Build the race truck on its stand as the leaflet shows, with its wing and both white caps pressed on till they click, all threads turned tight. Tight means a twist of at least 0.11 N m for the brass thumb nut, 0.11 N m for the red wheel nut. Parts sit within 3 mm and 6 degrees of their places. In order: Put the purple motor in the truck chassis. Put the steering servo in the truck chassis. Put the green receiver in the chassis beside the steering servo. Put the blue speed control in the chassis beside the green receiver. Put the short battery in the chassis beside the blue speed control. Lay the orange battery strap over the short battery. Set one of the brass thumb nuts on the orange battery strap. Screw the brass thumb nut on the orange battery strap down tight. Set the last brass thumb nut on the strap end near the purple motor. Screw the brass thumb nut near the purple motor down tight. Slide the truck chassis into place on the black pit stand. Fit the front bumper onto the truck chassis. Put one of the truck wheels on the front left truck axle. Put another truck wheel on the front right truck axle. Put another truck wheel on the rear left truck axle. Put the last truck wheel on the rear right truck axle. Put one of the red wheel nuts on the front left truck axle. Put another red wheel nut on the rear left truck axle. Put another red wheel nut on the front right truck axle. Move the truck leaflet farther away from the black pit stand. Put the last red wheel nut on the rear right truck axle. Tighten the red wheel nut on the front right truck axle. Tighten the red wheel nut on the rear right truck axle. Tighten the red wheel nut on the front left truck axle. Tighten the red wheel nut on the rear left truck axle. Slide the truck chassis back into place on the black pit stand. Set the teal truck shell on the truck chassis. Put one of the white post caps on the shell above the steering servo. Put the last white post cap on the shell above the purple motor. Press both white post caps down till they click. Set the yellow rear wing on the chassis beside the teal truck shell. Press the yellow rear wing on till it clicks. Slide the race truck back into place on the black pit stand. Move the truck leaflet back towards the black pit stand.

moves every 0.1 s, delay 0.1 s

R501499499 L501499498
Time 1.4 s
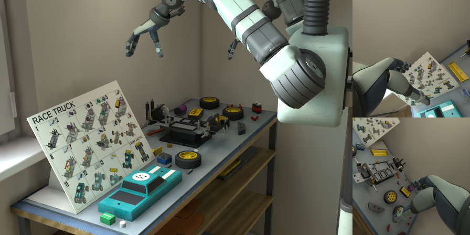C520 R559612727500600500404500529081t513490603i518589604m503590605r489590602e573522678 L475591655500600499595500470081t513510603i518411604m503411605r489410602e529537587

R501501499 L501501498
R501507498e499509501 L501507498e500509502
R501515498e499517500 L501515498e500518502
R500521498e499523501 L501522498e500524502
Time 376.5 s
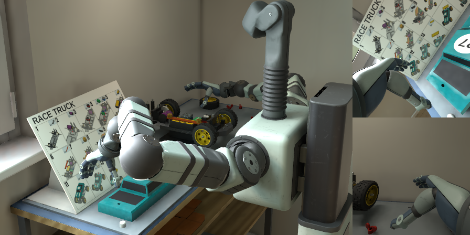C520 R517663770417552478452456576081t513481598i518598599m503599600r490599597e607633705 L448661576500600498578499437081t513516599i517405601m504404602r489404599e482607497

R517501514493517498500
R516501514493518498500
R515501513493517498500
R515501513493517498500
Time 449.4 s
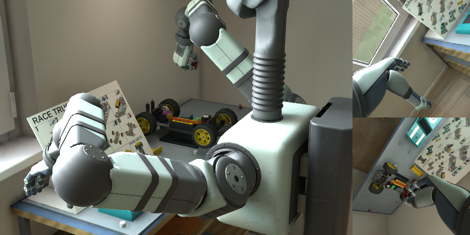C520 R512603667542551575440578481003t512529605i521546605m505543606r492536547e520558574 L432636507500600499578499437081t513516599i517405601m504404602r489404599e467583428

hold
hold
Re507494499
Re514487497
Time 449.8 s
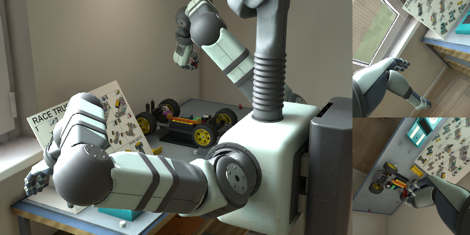C520 R512603668541551575440578480003t512529605i521546605m505543606r492536547e522557574 L432636507500600499578499437081t513516599i517405601m504404602r489404599e467583428

Re518484498
R502500500e519485499
Re520486501
Re520488503
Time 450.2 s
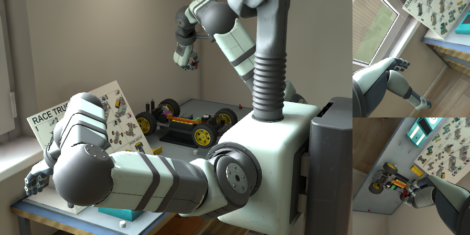C520 R512603667541551575440578480003t512529605i521546605m505543606r492536547e530550574 L432636507500600499578499437081t513516599i517405601m504404602r489404599e467583428

R502500500e519489504
Re519490506
R502500500e519491508
Re519493510
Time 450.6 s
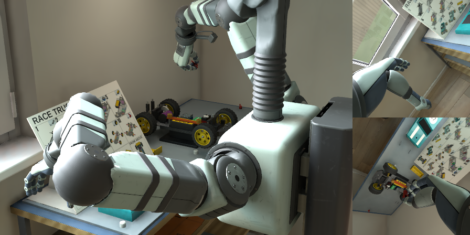C520 R512603667541551575440578480003t512529605i521546605m505543606r492536547e538546576 L432636507500600499578499437081t513516599i517405601m504404602r489404599e467583428

R501502500e517494510
R502510499504501501500e508497503
R502519498509502502500e497500494
R502525497514503502500
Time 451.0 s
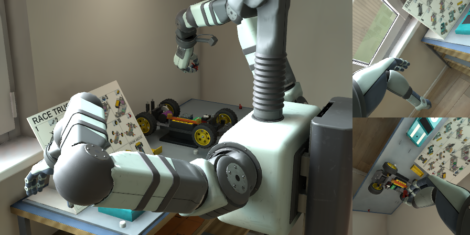C520 R513607667542547578439578485003t512529605i521546605m505543606r492536547e542544577 L432636507500600499578499437081t513516599i517405601m504404602r489404599e467583428

R502525496516503503500
R503524497517503504500
R503522498518503504500
R503523498518504504500
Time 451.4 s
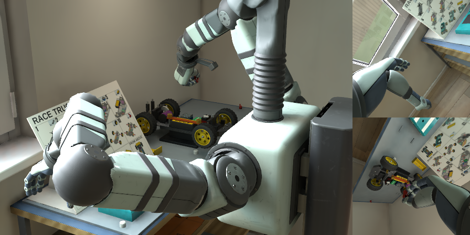C520 R513617666543530585435576507003t512529605i521546605m505543606r492536547e535547571 L432636507500600499578499437081t513516599i517405601m504404602r489404599e467583428

R503526498517503504500e476515499
R502535498516503504500e477517514
R502544499515503503500e474522527
R502549499512502502500e469531530
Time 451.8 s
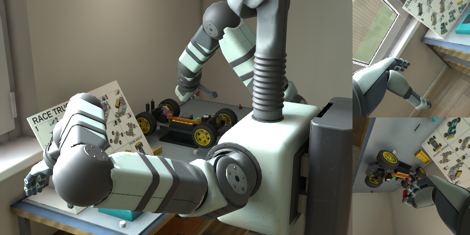C520 R514631665547512588432568527003t512529605i521546605m505543606r492536547e525554575 L432636507500600499578499437081t513516599i517405601m504404602r489404599e467583428

R502551500509501502500e468537529
R503551499506501501500e469542527
R503549499504501501500e470546521
R503545500503501501500e473545515
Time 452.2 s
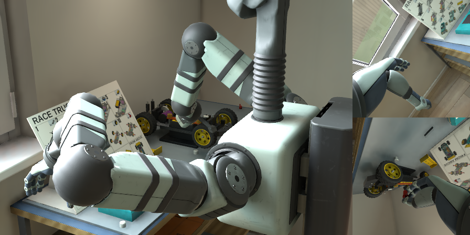C520 R515652665548505588431564534003t512529605i521546605m505543606r492536547e512570586 L432636507500600499578499437081t513516599i517405601m504404602r489404599e467583428

R503539502502500501500
R503533503
R504526504
R504519504
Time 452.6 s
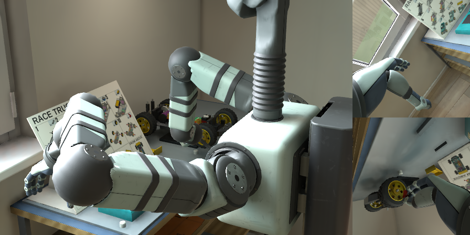C520 R515665666548504588431563536003t512529605i521546605m505543606r492536547e507582589 L432636507500600499578499437081t513516599i517405601m504404602r489404599e467583428

R503514503
R502508502
Rt503514496
hold
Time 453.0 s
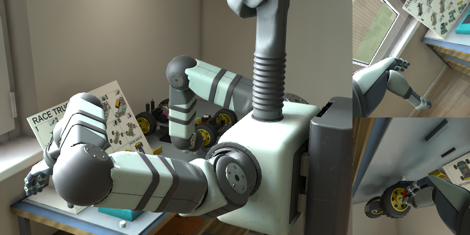C520 R516670667548504588430562536003t512529605i521546605m505543606r492536547e505589591 L432636507500600499578499437081t513516599i517405601m504404602r489404599e467583428

hold
R502499500501500501500
R502499501502499502500
R503500503
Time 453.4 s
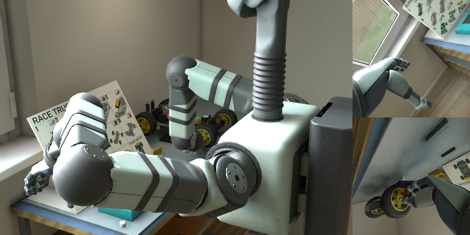C520 R516670667548503588429561536003t513529606i521546605m505543606r492536547e505589591 L432636507500600499578499437081t513516599i517405601m504404602r489404599e467583428

R504500505
R505499507
R505499507
hold
